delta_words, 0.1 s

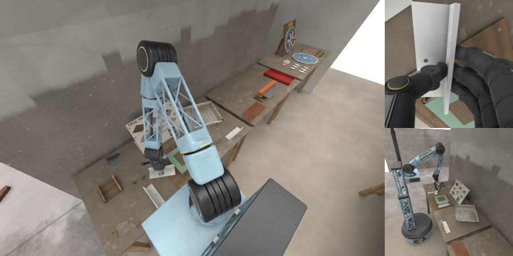R -215 963 451, -3 99 15, -19 -16 97, 0, tips 0 -12 175, 30 9 177, 0 8 178, -30 8 178. Base. Head -43 50. Camera 1082, 0 77 64, 100 0 0

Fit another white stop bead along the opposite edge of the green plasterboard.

R right 23 away 1 cw 20t500517491i500492496m500491496r500491496 B500500500
